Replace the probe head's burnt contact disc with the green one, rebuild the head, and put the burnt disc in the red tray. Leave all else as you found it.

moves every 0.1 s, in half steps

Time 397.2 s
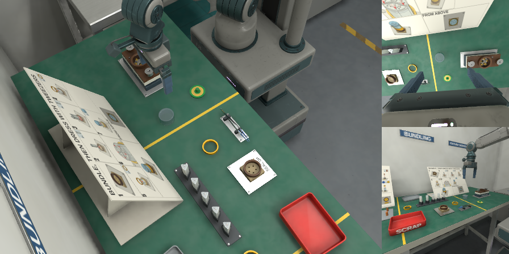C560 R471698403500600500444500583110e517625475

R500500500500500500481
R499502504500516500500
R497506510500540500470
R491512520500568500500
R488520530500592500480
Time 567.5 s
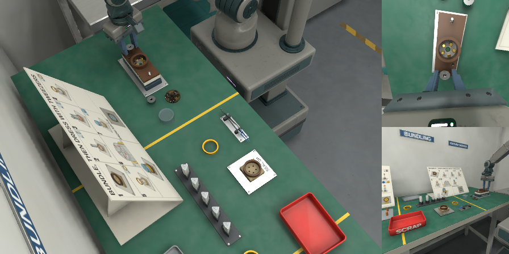C560 R444727452500600500439500421031e513625483

R500500500500382500500
R500500500500390500500
R500498500500428500500
R500498500500470500489
R500500500500494500500
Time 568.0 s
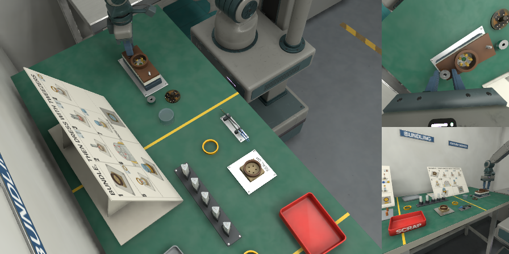C560 R444726452500600500512500401025e513625483

R501500498500512500500
R501500498500554500500
R501500498500596500494
R501500498500616500500
R501500498500620500500
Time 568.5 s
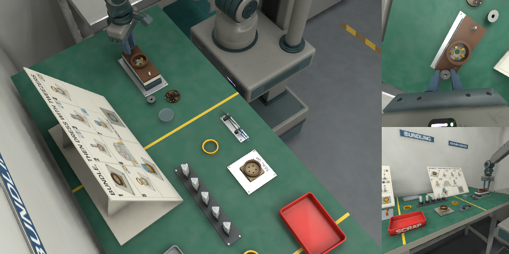C560 R444726452500600500454500411025e513625483

R501500498500620500500
R499500497500620500500
R499500497499620502500
R499500497499622502500
R499500497499622502500
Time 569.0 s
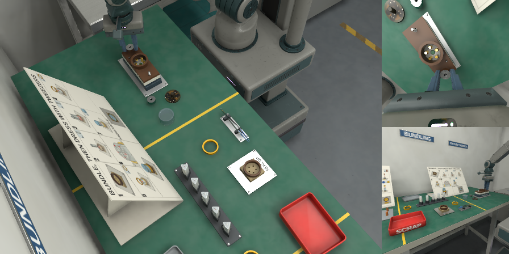C560 R444727452500600501400500501025e513625483

R499500497499620502500
R497502497499620502500
R497502497499620502500
R497502497499620502500
R497502497499620502500
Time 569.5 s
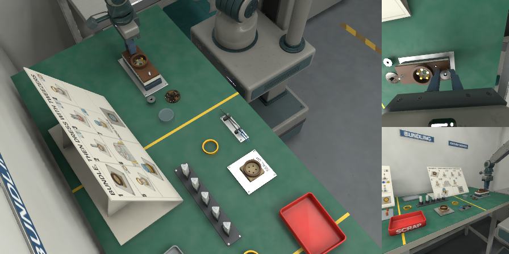C560 R444727452501600500456500590025e513625482

R497502497499620502500
R497502497499620502500
R496502499499620502500
R496502499499620502500
R496500499499620502500
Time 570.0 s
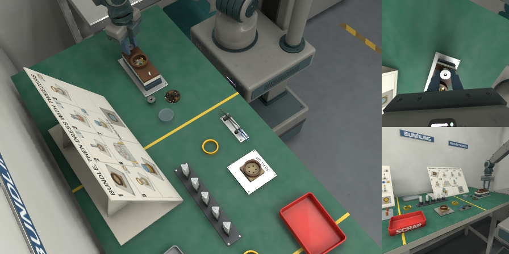C560 R444727452501600500561500579025e514625481

R496500499499620502500
R496500499499620502500
R498500499499622502500
R498500499501622503500e506500489
R498500499501620503500
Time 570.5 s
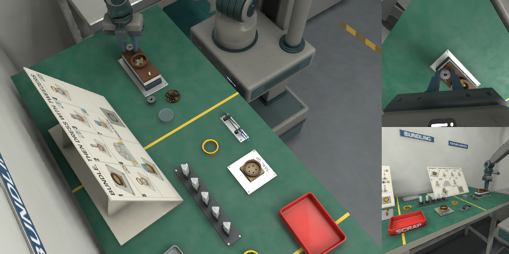C560 R444727452501600500598499480025e514625480

R498500499499618502500
R498500499499610502500
R500500500499570502500
hold
R500500500500504500500
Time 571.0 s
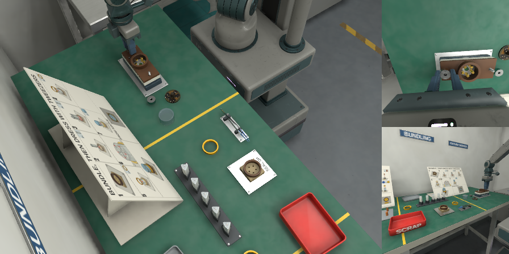C560 R444727452500600500558500418025e515625479

hold
R500500500500498500510
R500500500500496500506
R500500500500486500500
R500500500500446500500
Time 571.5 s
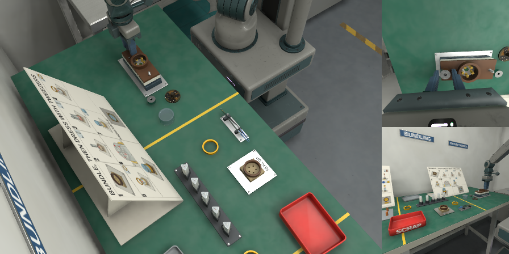C560 R444727452500600500562500421031e515625479

R500500500501406498500
R499500502503388499500
R500500500500384500500
R500500500500384500500
R500500500500384500500
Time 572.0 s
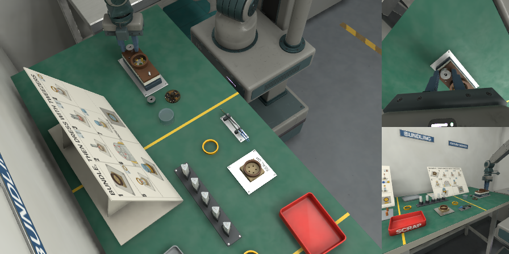C560 R444727452500600500600500508031e514625480

R500500500500384500500
R500500500501384498500
R500500500501384498500
R500502500500384500500
R500500500500384500500
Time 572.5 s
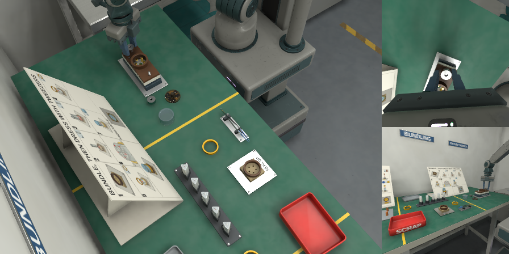C560 R444727452500600500539500592031e514625481

R500500500500384500500
R500500500500382500500
R499500502500382500500
R500500500502384501500
R500500500502384501500
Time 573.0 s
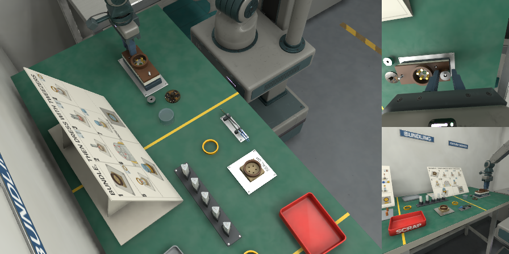C560 R444727452500600500436500577031e513625482

R500498500500384500500
R500500500501392498500
R500500500500428500500
R500500500500470500487
R500500500500496500500
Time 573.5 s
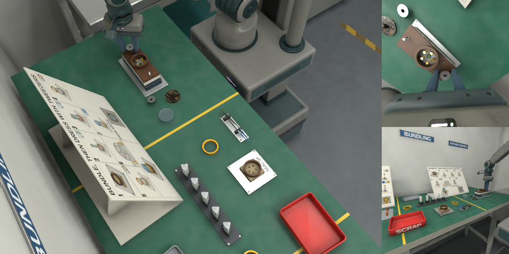C560 R444727452500600500401500511025e513624483

R498500499500512500500
R498500499500546500500
R498500499500580500500
R498500499500598500490
R498500499500602500500
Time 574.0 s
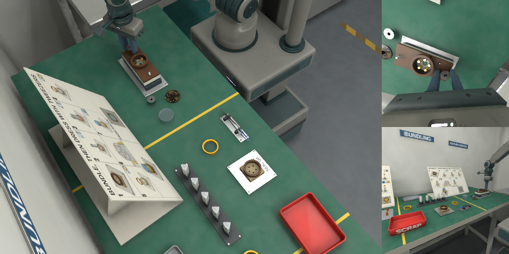C560 R444727452500600500418500557025e513625482

R498500499500600500500
R500500500500600500500
R500500500500600500500
R500500500500600500500
R500500500500600500500
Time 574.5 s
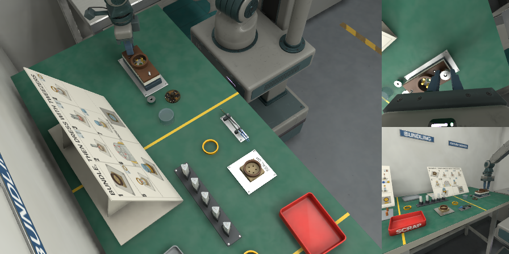C560 R444727452500600500498500600025e513625482

R501500498499600502500
R499500497499598502500
R499500497500594500500
R499500497500578500500e503502490
R499500497500558500500
